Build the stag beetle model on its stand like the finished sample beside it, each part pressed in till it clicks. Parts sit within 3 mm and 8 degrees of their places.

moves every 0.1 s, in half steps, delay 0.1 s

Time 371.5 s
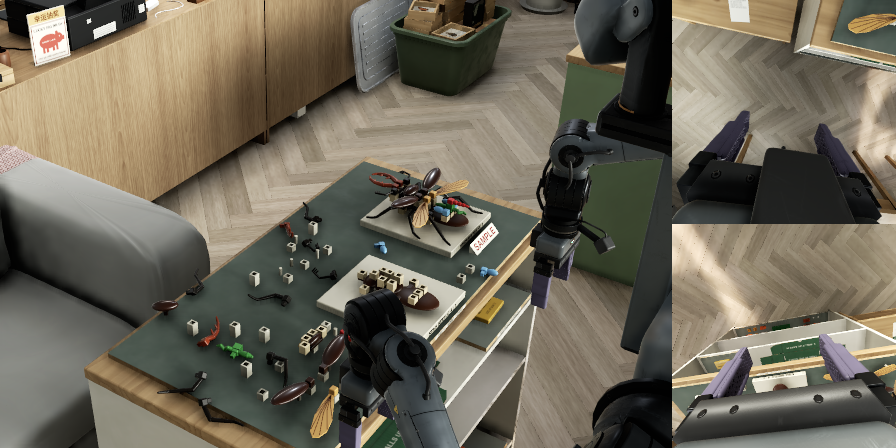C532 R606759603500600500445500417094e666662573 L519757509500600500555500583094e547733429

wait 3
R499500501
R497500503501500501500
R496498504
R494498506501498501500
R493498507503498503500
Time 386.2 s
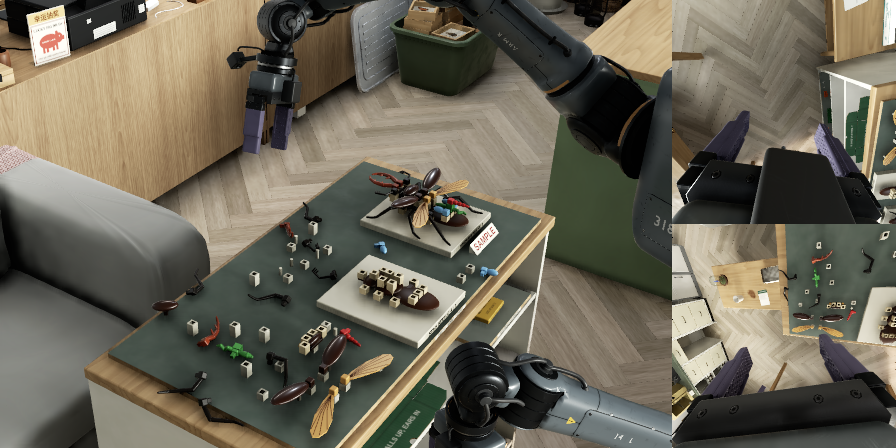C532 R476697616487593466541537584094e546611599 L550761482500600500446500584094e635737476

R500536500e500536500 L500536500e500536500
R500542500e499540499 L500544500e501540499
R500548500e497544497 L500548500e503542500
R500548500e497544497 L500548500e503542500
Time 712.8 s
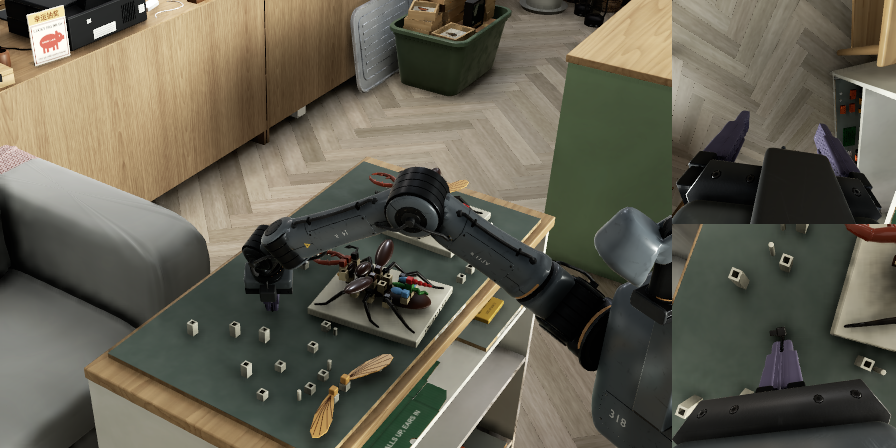C532 R476807654503592538600497498003e541709597 L550854482500600500446500584094e635829476

hold
hold
R500500500500500500510
hold
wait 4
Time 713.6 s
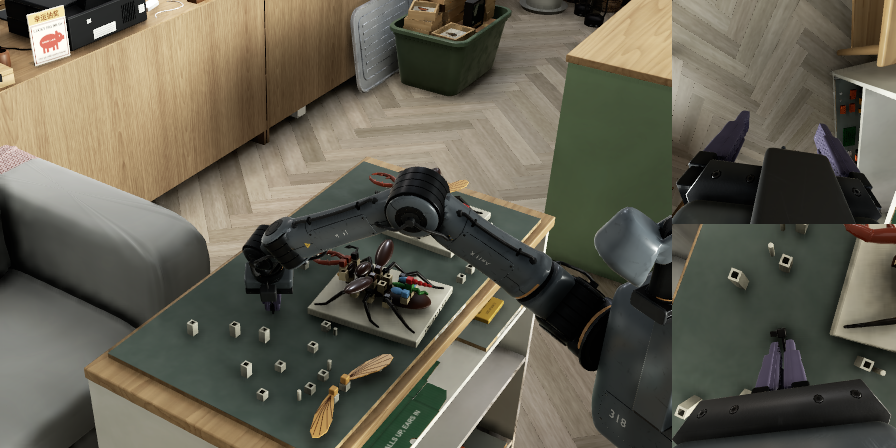C532 R476808654503592538600497498013e541709597 L550854482500600500446500584094e635829476

R500486494
R498462484e508482472
R514450491496504501487e521468478
R544452515487514504500e538456518
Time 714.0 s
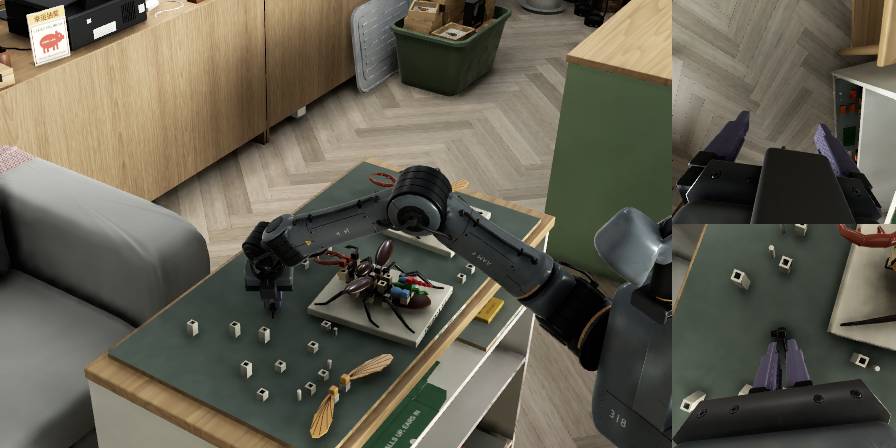C532 R476802652503592538600498497013e544705594 L550854482500600500446500584094e635829476

R570458540480522506500e555448553
R587462554477526506500
R591462558475528506500e569456564
R591464555475530506500e563466550
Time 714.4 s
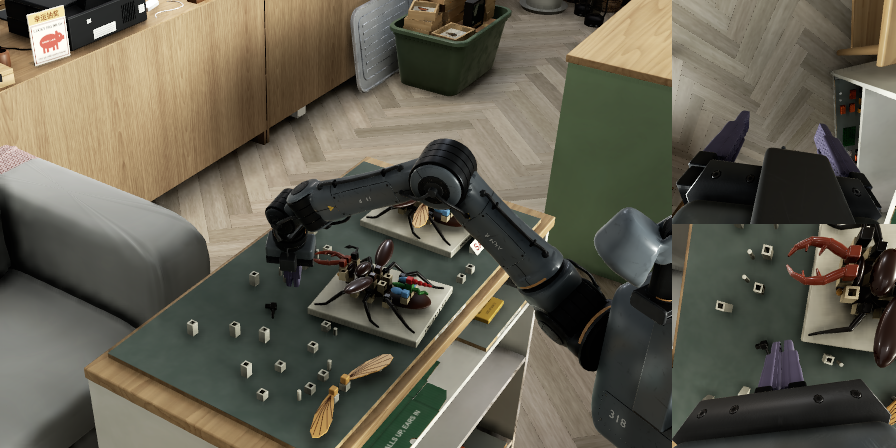C532 R492793661504597523598501481000e557694606 L550854483500600500446500584094e635829476

R590464554476530507500e556472537
R589464555476528507500e550478535
R574482547479522505500e532492533
R546516530486514503500e506506525
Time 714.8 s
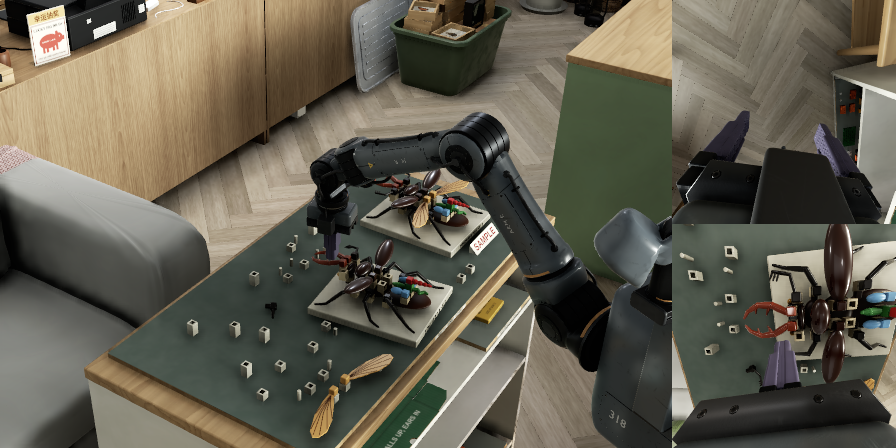C532 R512785673501600504591501460000e568689614 L550854482500600500446500584094e635829476

R520528514494508503500
R506516503
hold
hold
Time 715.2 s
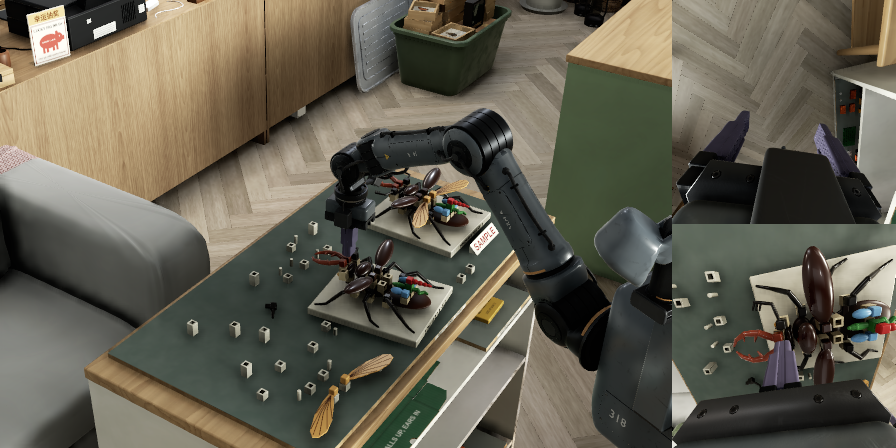C532 R516789676500600500589500455000e567690616 L550854482500600500446500584094e635829476

hold
R499512499
R497522497499498499500e484512499
R499520499e483512497
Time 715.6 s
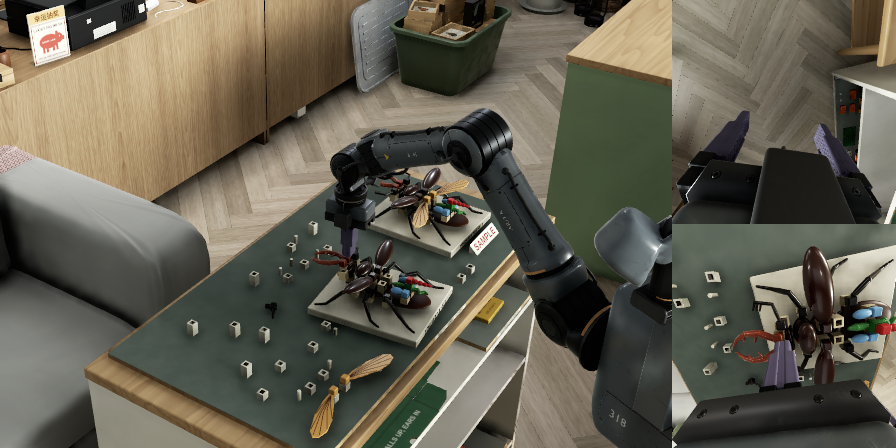C532 R516791676500600500589500455000e566692616 L550854482500600500446500584094e635829476

R500510500e487508496
R503508497e491504494
R504508496e491502492
R507510493e491502492
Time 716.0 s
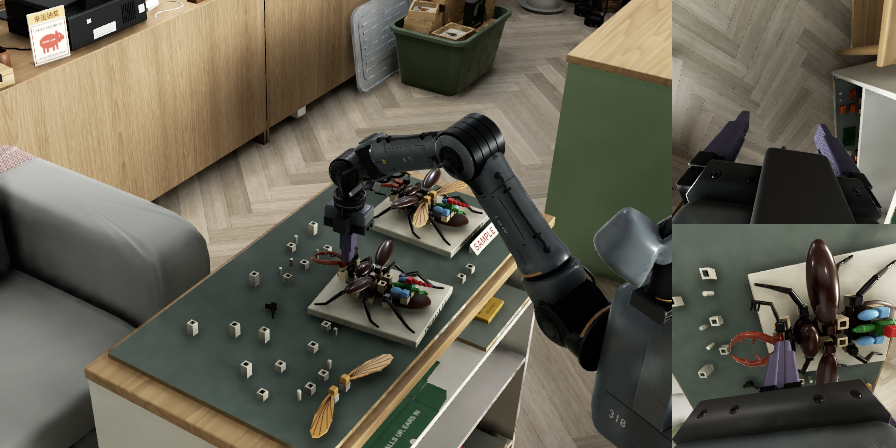C532 R515792675500600499590500456000e564692615 L550854482500600500446500584094e635829476

R507512493e490504490
R508512494e489504492
R510514493e489506492
R508520494e486510495
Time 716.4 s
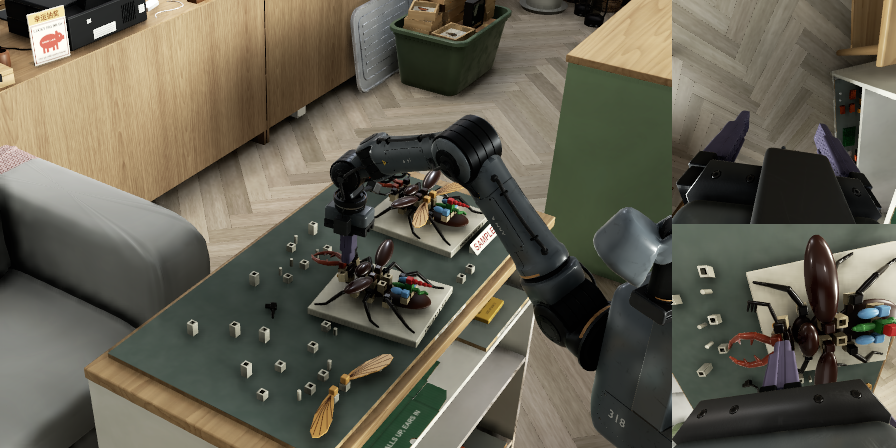C532 R516792675499600500590500456000e562693613 L550854482500600500446500584094e635829476

R508526497e483514497
R510536496499500496500
R514542494
R517542491498502493500
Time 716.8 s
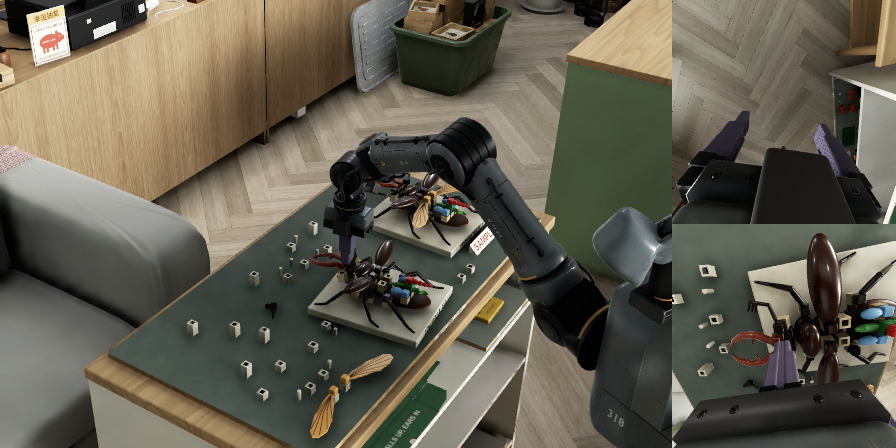C532 R514793675499600500590501456000e560694612 L549854483500600500446500584094e635829476

R520538491
R521526490496500496500
R520512488497500497500
R517498491
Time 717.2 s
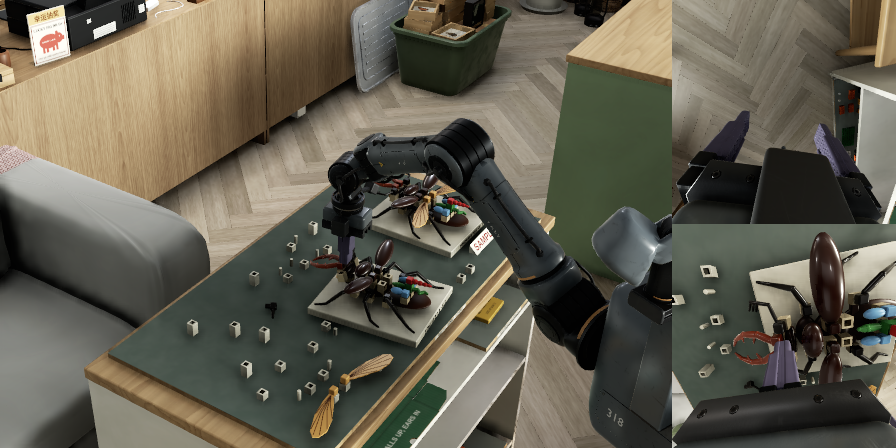C532 R515793675499600500590501456000e561694612 L549854483500600500446500584094e635830476

R510488496
R503486500499500499500
hold
hold
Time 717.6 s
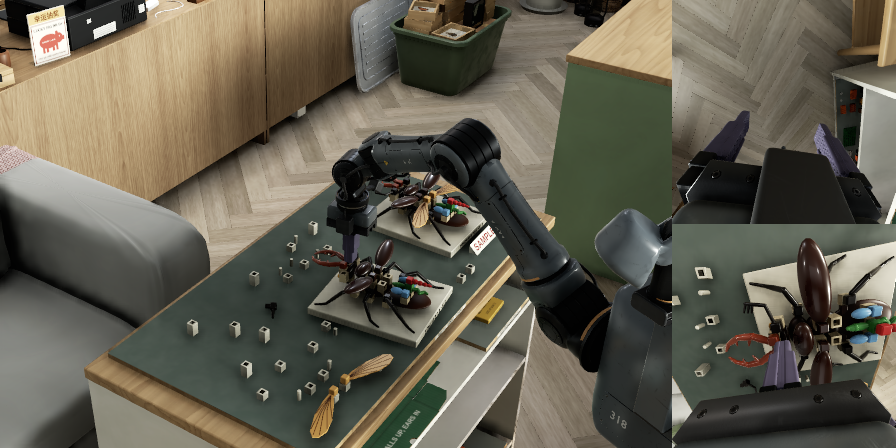C532 R517791674500600500590500456000e562693612 L550854482500600500446500584094e635830476

hold
hold
hold
R493472496504500499513
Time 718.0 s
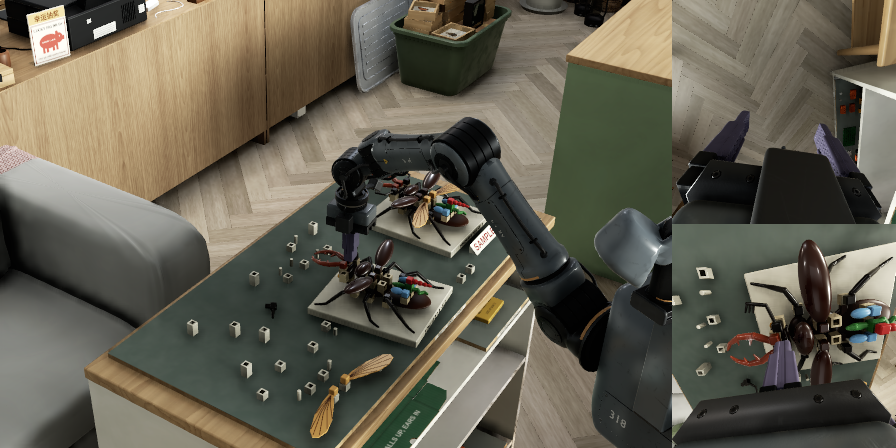C532 R517791674500600500590499456000e562693612 L550854482500600500446500584094e635830476

R483450489514498497500
R459476471531492494500
R436520452544488489500
R423542442552486486500
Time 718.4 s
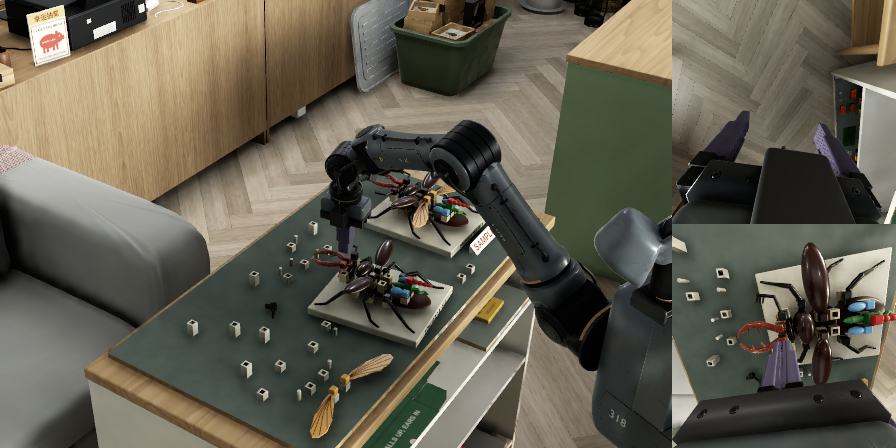C532 R512785671503599512591503458008e559691601 L550854483500600500446500584094e635829476

R420544442556486488500
R420544442556486488500
R420542442556486488500
R418540440556486488500
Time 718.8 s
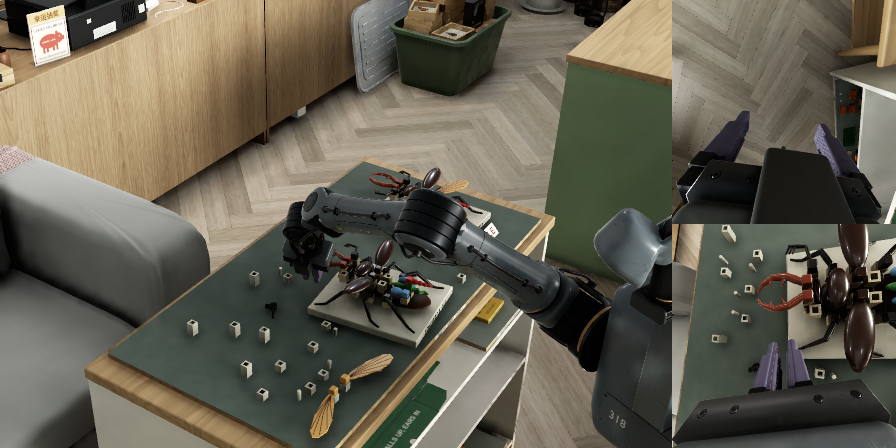C532 R492795657509583556596508472013e540714562 L550854482500600500446500584094e635830476

R421540440554486488500
R437546450544488489500
R456548465531492494500
R477530486517496497500
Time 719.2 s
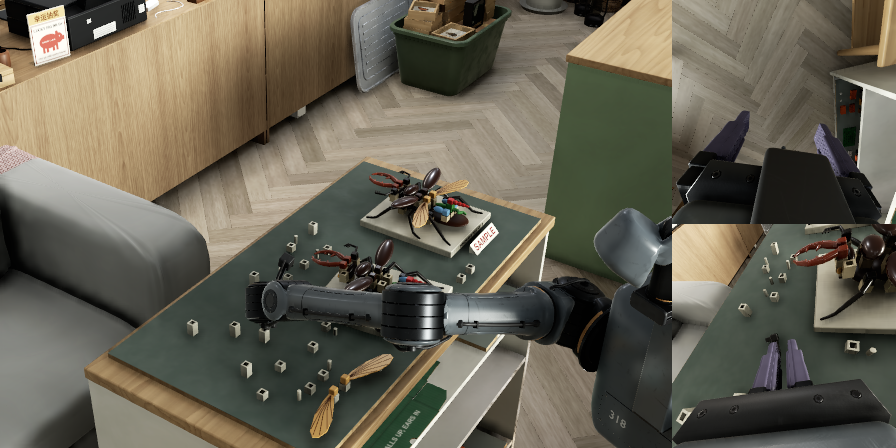C532 R477805645508557582598508485013e536739546 L550854482500600500446500584094e635830476

hold
hold
hold
R500508511
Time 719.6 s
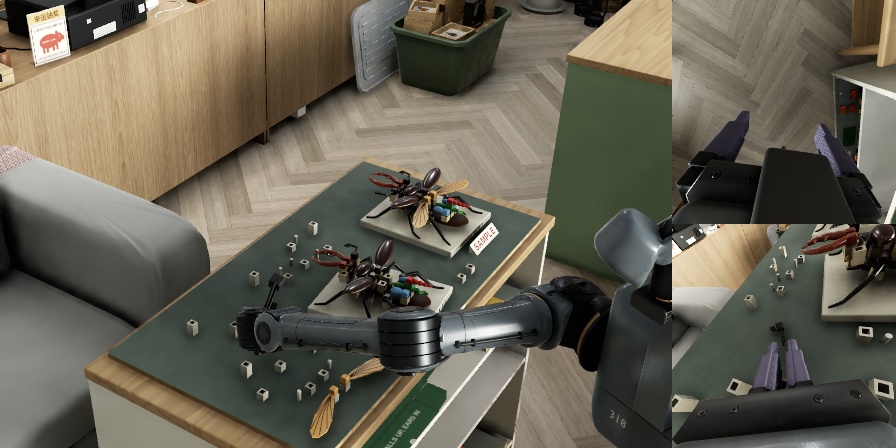C532 R475807644508553585599508486013e536741546 L550854482500600500446500584094e635830476

R500516525500498500500
R503518531
R503516528
R500512520
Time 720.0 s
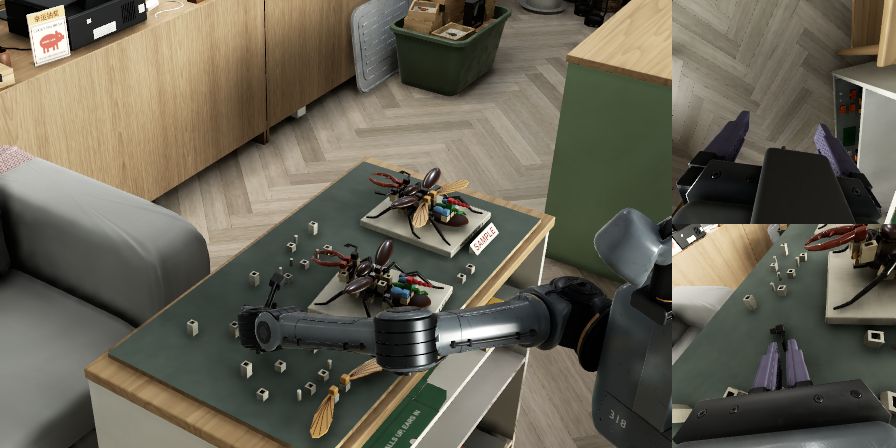C532 R476810649507553585599508487013e534744549 L550854482500600500446500584094e635830476

R500508511
hold
hold
R501502501500500500487
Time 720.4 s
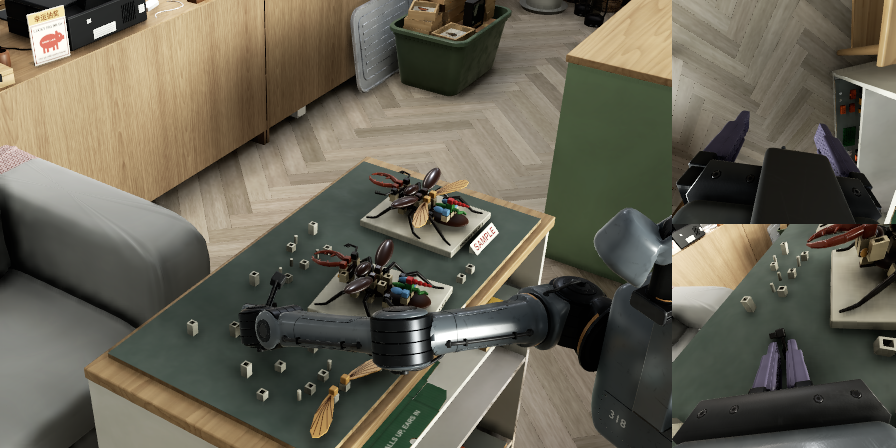C532 R476811651507552585599508487013e533745550 L550854482500600500446500584094e635830476

hold
hold
hold
hold
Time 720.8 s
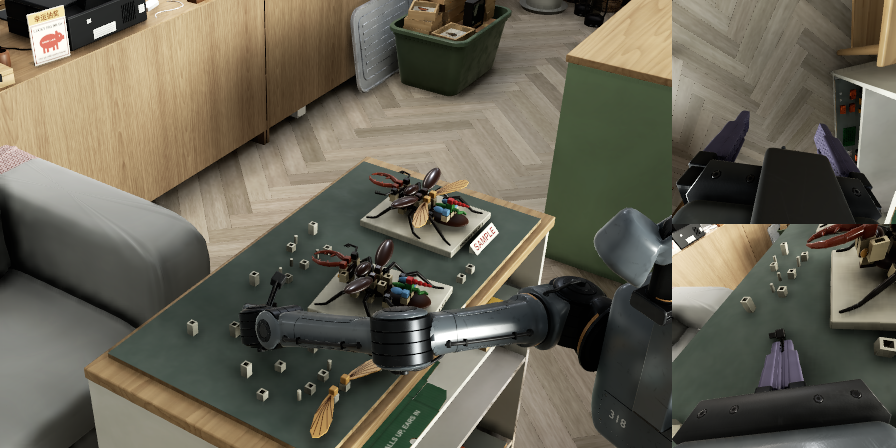C532 R476812652507552585599508487003e533745550 L550854482500600500446500584094e635830476

R501494499
R501486499
R500476500
R499472501
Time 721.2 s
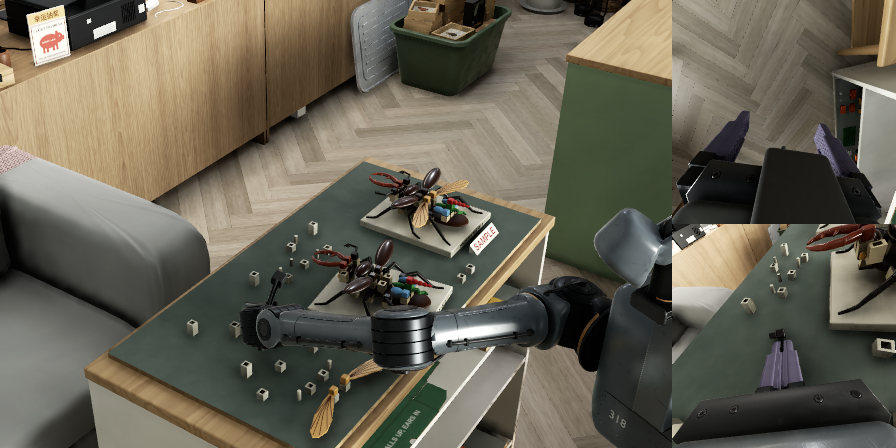C532 R476810651507553585599508487003e534743550 L550854482500600500446500584094e635830476

R499480501
hold
hold
hold
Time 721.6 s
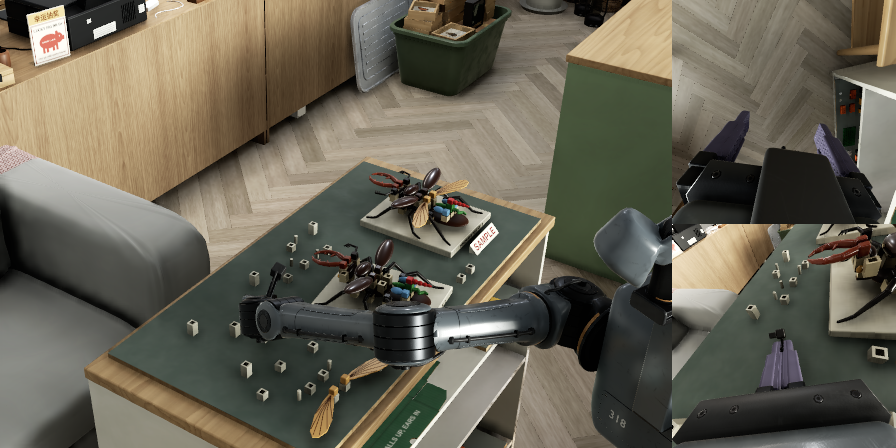C532 R476806652507553585599508487003e534742550 L550854482500600500446500584094e635830476

hold
R503496494492488468500
R507492490485476435500
R508490491480472425500
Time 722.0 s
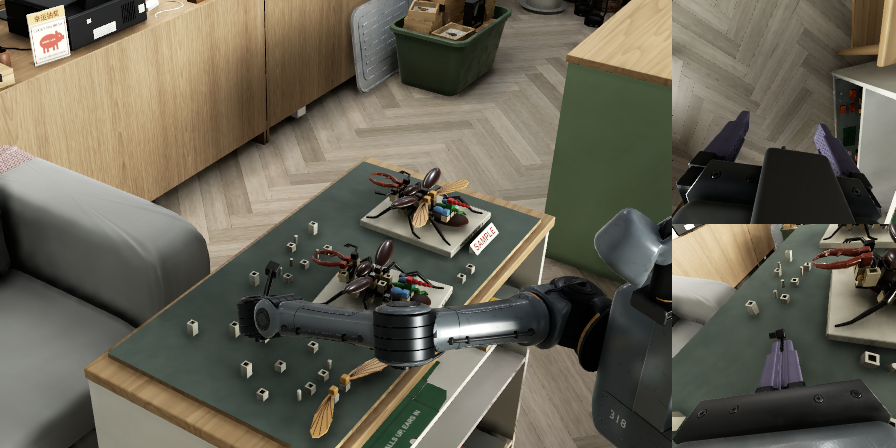C532 R477805650512555583599484496003e534742550 L550854482500600500446500584094e635830476

R510490490478472425500
R508490489476472427500
R510490490475472428500
R510490490471472430500
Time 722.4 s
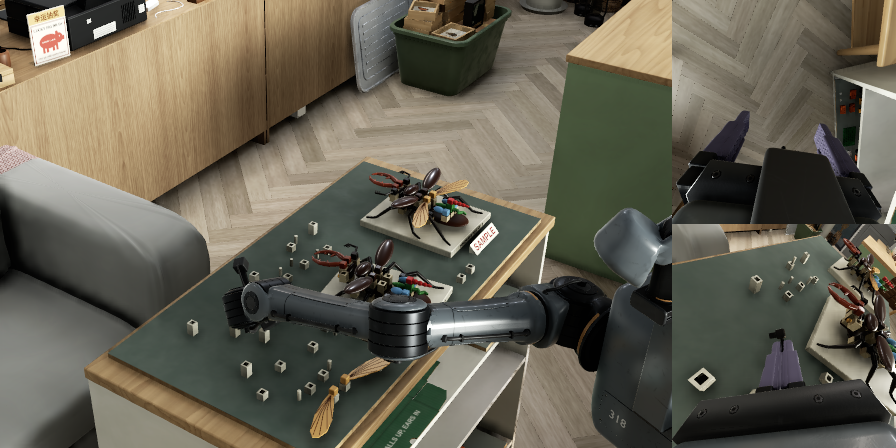C532 R479803648527558577573435523003e532742556 L550854482500600500446500584094e635830476

R511488489468470430500
R510488487464470431500
R508488489462470433500
R508488489459470436500
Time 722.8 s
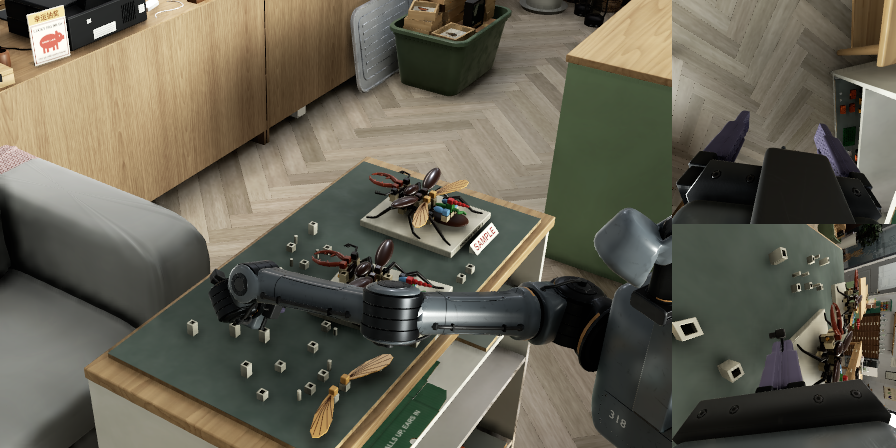C532 R481801645541559569523419554003e529741566 L550854482500600500446500584094e635830476

R508490489455470437500
R508488489454470438500
R508488489452470440500
R508490489450470443500
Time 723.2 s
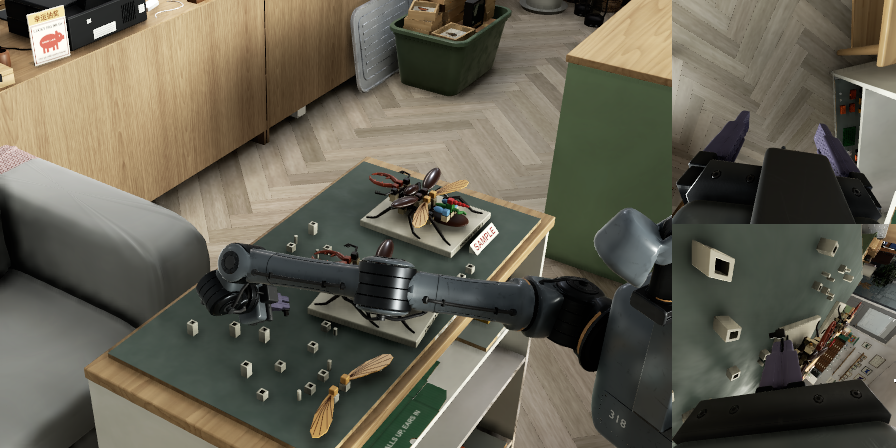C532 R482798643554558560473444578003e528738582 L550854482500600500446500584094e635830476

R508490491447472446500e501502559
R507494490451474450500e501508537
R507504490457476455500e499516521
R504528493471484472500e496524504
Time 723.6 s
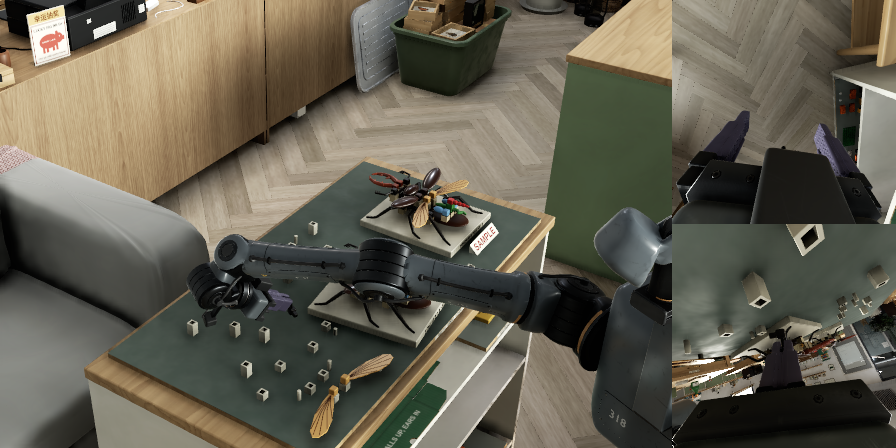C532 R484797640565556551443491582003e528740591 L550854482500600500446500584094e635829476

R503548497487494487500e497528489
R501544499e496524485
R500532500e497516486
R497518500
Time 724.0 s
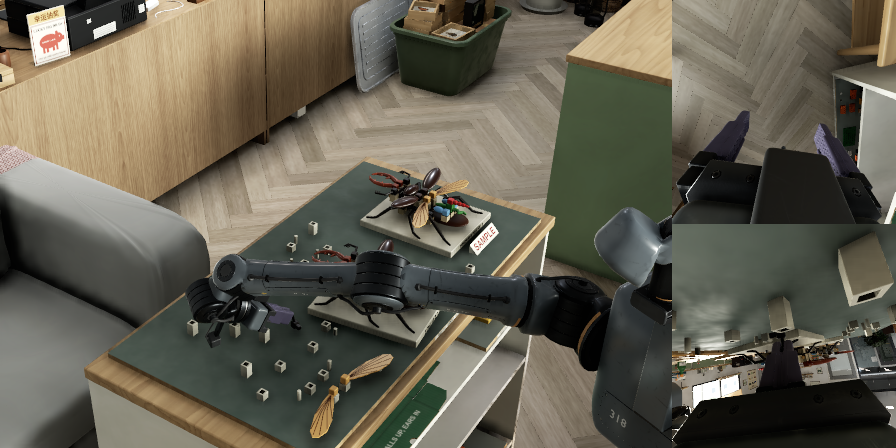C532 R484806640567555549441499581003e527745589 L550854482500600500446500584094e635829476

hold
R500500500
hold
hold
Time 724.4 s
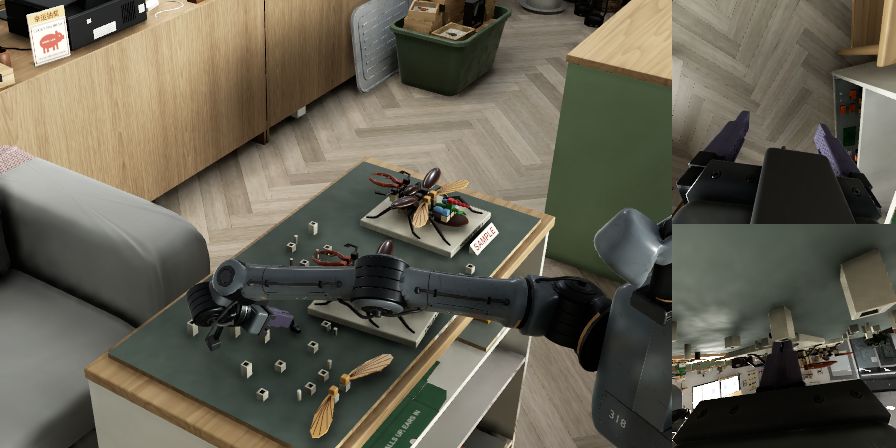C532 R484806640567555550441499581003e527746588 L550854482500600500446500584094e635830476

R500500500500500500510
hold
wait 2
R497498497
R481484488e500506497
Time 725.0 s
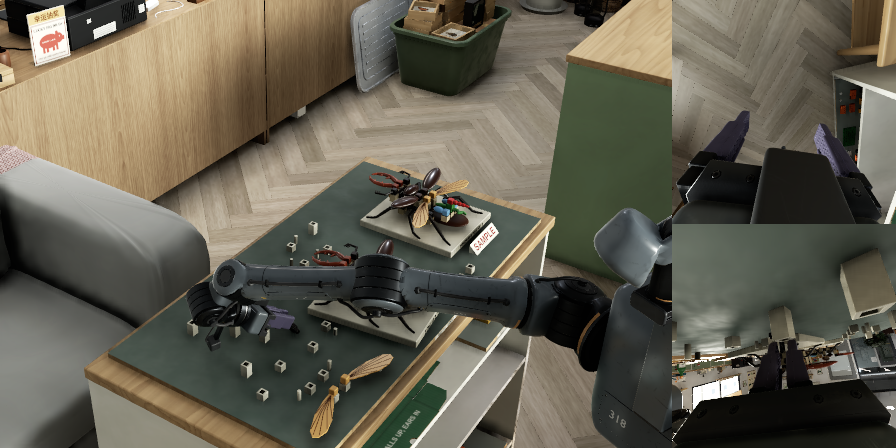C532 R484806640567555550441499581013e527746588 L550854482500600500446500584094e635830476

R467466476e499512499
R470444476e500498494
R484432488e503478489
R493452496e501482490
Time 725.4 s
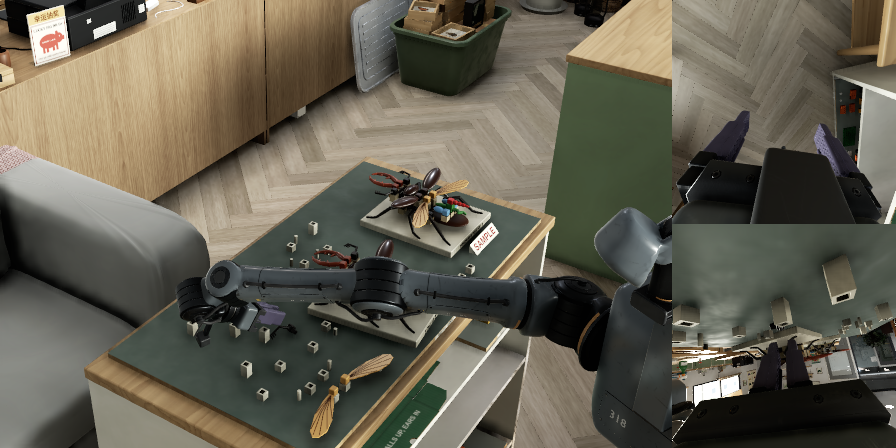C532 R479797636567555550441499581013e527745587 L550854482500600500446500584094e635829476

hold
hold
hold
hold
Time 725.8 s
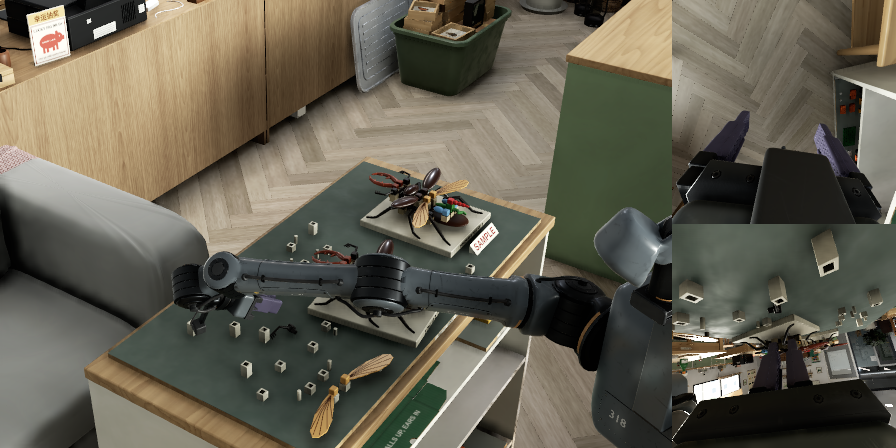C532 R478793636567555550441499581013e527744587 L550854482500600500446500584094e635829476

hold
R503508506482502516500
R507516510464502529500
R507518513458504535500
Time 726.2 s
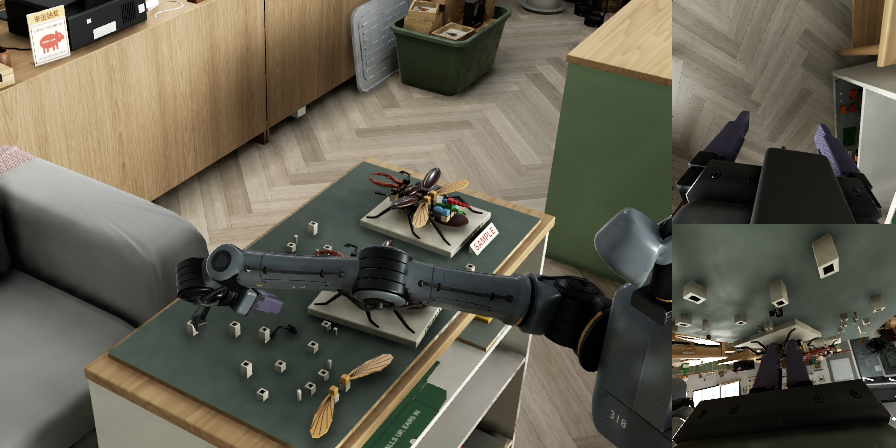C532 R479795637561568541442503581013e529735588 L550854482500600500446500584094e635829476

R506518511458504535500
R506518508458504535500
R506516506458504537500
R504514507458506537500
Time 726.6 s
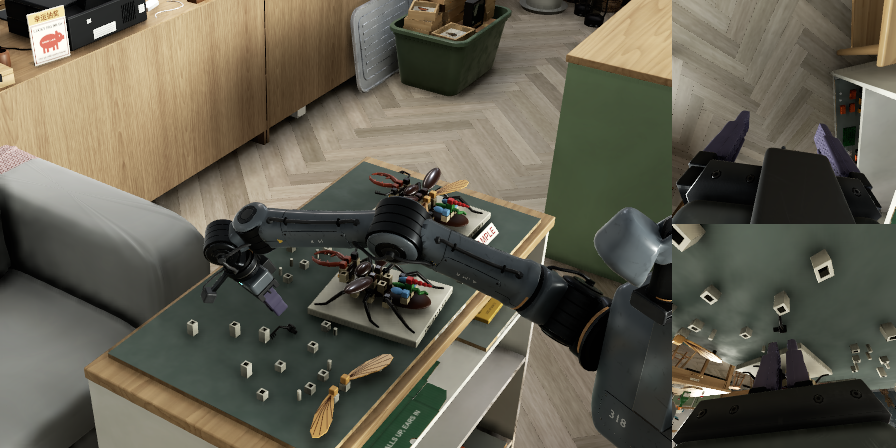C532 R480799639540591513442514580013e536718599 L550854482500600500446500584094e635829476

R504512510458506535500
R504512510458504535500
R504510507461504532500
R503506503476502519500
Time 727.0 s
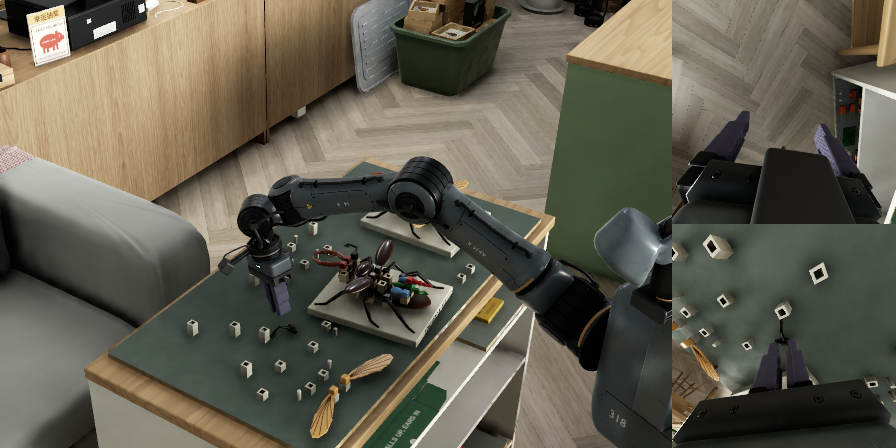C532 R481801641515597482440523577013e546711616 L550854482500600500446500584094e635829476

R500502500493500507500
hold
R499500499500500500500
hold
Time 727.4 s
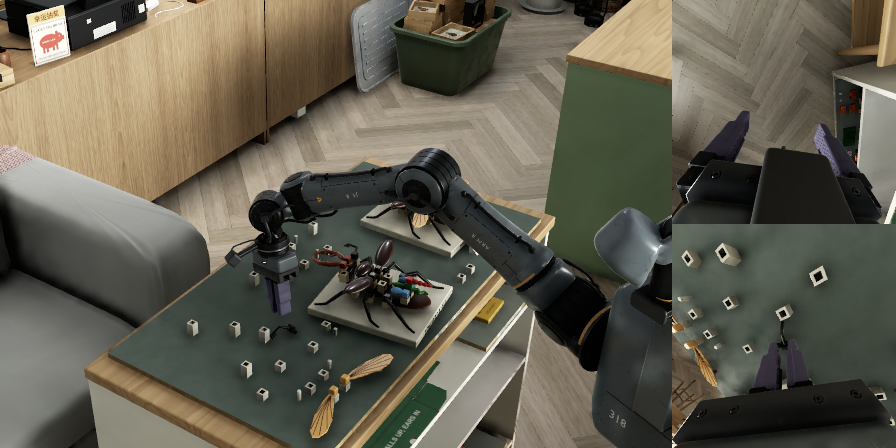C532 R481802640511597479439524576013e548711618 L550854482500600500446500584094e635829476

R504504499504498499500
R503510494508496497500
R501516493507496498500
R503522494
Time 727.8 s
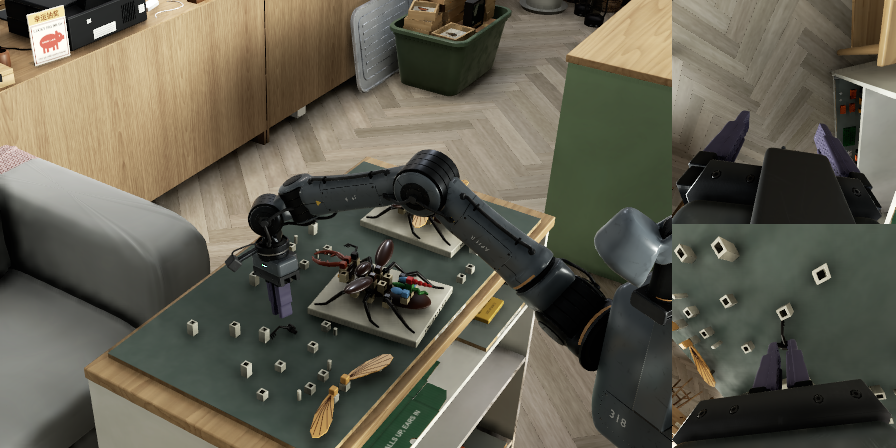C532 R481804639513598483438521575013e546710614 L550854482500600500446500584094e635829476

R504528496501500499500
R504528496
R504522496
R503514497
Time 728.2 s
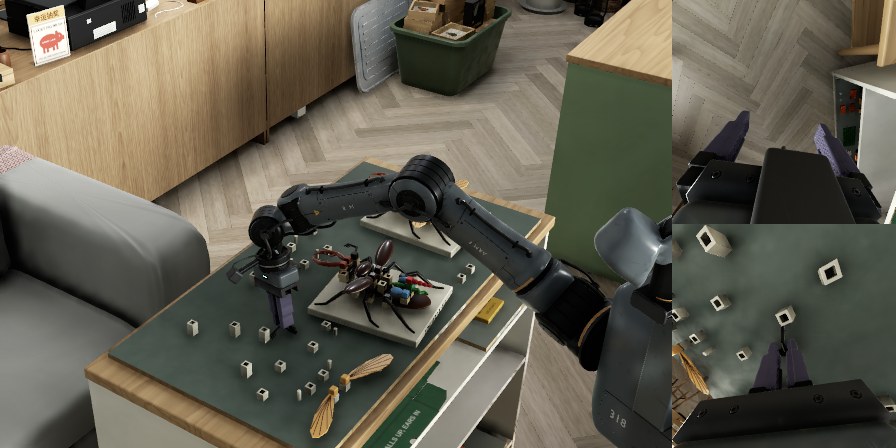C532 R482809639514598484438521576013e544712613 L550854482500600500446500584094e635829476

hold
R500502500
R500500500500500500487
hold
hold
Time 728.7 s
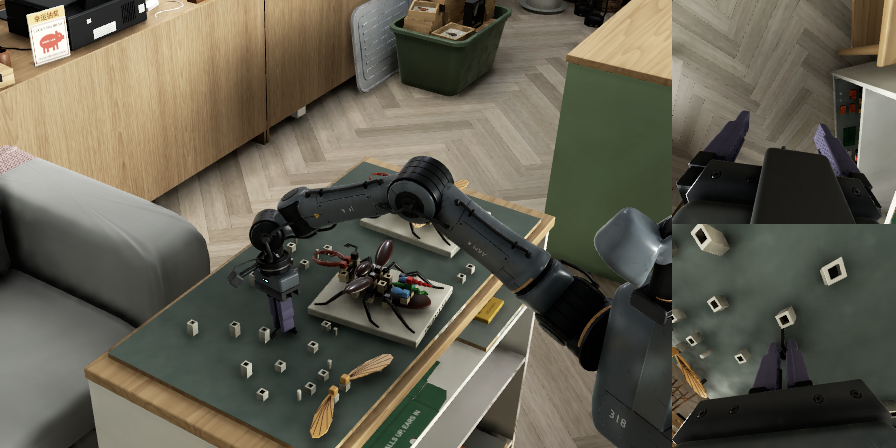C532 R483810638514598484438521576013e544712613 L550854482500600500446500584094e635829476

hold
hold
hold
R501502499
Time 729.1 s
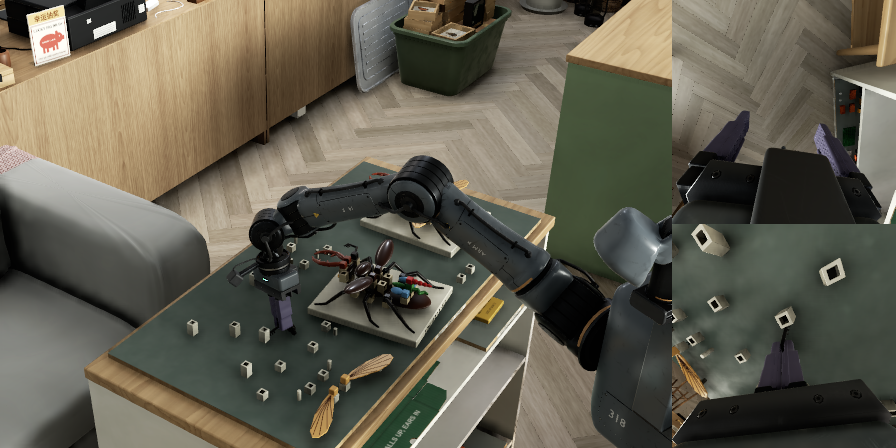C532 R482810639514598484438521576004e544712613 L550854482500600500446500584094e635829476

R501496499
R500486500
R500476500
R499472501
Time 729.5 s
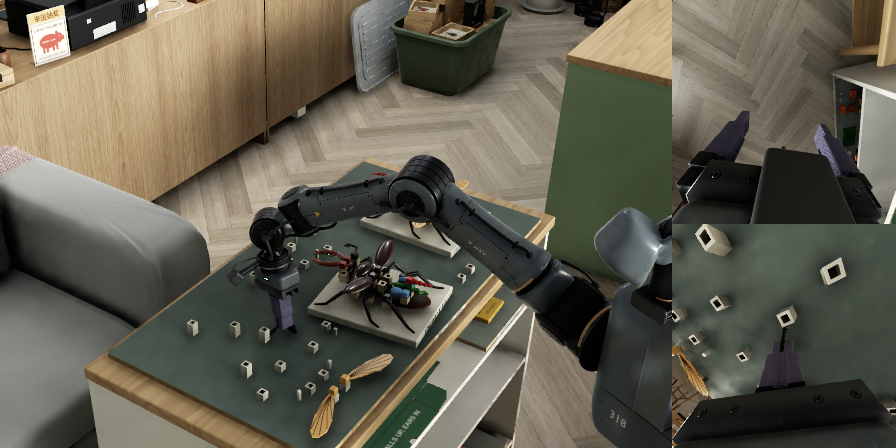C532 R483808638514598484438521576003e545711613 L550854482500600500446500584094e635829476

R499480499
hold
hold
hold
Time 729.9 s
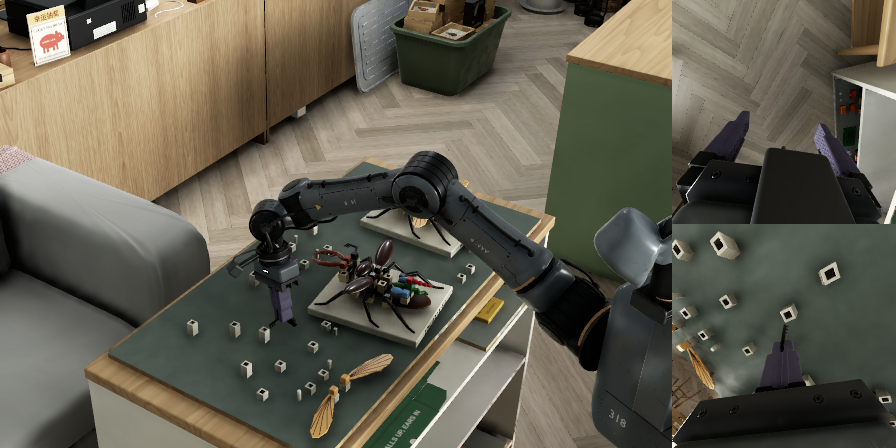C532 R482804638514598484438521576003e546710613 L550854482500600500446500584094e635829476

R499470499503500503500
R493444493510502504500
R483458478526506508500
R475490465540510514500
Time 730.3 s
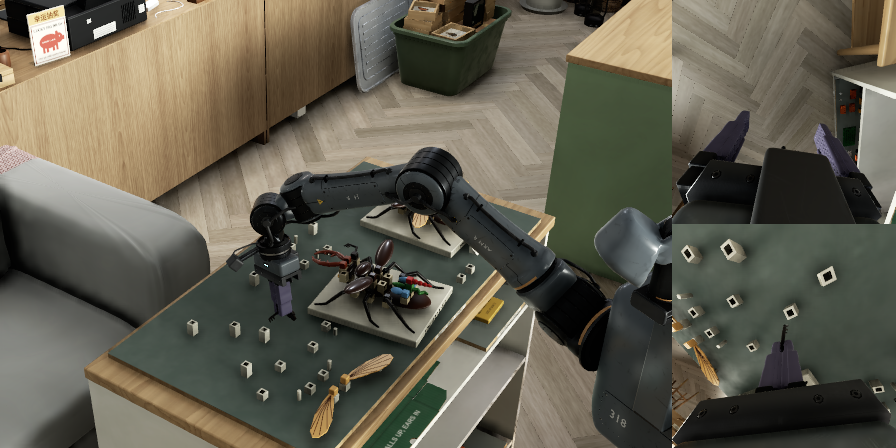C532 R481797637511599490439515577003e547704605 L550854483500600500446500584094e635829476

R471506455548510519500
R471508455553510520500
R471506455553512520500
R471504455553512520500e502530360
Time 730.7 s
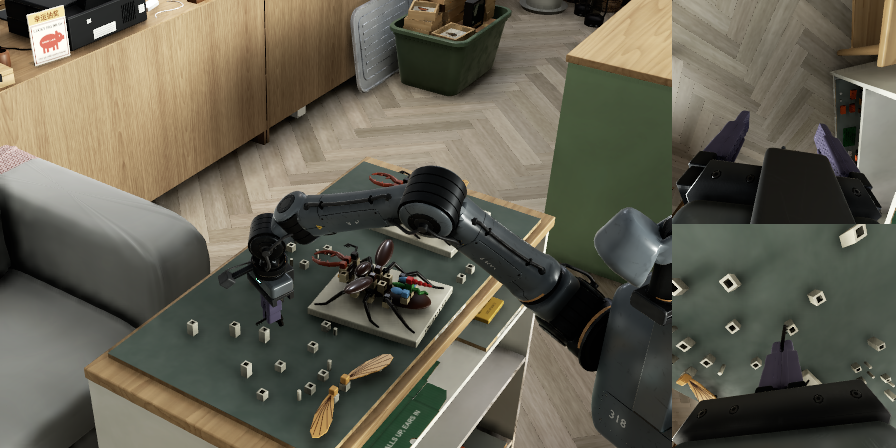C532 R475798628497597526446477581003e545703572 L550854482500600500446500584094e635829476

R471504455553510520500e505546368
R472504454553510520500e505562374
R472502454553512518500
R472500454553512518500
